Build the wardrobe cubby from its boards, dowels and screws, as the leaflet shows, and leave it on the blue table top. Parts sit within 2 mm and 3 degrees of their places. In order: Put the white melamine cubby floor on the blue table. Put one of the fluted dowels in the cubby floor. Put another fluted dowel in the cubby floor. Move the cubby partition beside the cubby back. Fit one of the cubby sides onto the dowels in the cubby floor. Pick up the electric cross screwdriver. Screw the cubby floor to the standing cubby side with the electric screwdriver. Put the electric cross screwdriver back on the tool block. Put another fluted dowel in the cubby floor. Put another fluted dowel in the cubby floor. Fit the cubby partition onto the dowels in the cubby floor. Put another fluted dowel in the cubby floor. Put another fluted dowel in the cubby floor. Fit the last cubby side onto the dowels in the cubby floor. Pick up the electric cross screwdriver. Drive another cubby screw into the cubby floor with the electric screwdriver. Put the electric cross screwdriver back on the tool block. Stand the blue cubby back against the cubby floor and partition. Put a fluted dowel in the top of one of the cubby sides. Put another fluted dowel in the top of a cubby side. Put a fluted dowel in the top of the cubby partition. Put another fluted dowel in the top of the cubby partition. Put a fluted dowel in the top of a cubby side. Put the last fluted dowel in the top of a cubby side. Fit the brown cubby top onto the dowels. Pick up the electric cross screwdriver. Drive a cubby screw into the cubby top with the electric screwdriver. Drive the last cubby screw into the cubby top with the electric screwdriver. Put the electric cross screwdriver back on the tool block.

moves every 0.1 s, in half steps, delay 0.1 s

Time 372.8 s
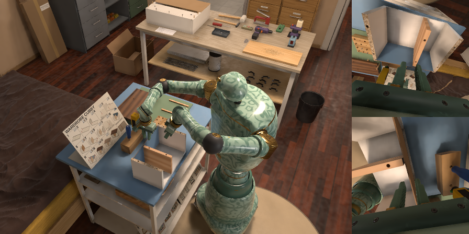C544 R457843565499600498411501546022e480802632 L487822545466593517458502409022e540758475

R548494611499522497500
R551502621501524498500
R551504621501526498500
R551506621502526496500
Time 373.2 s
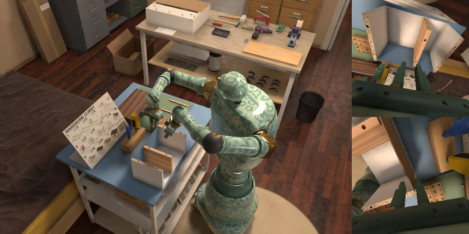C544 R467841589499600497420501560022e491797654 L487822546466593517458502409022e540758475

R550512619502524496500
R545532603501520498500
R536554579501516498500
R522568548
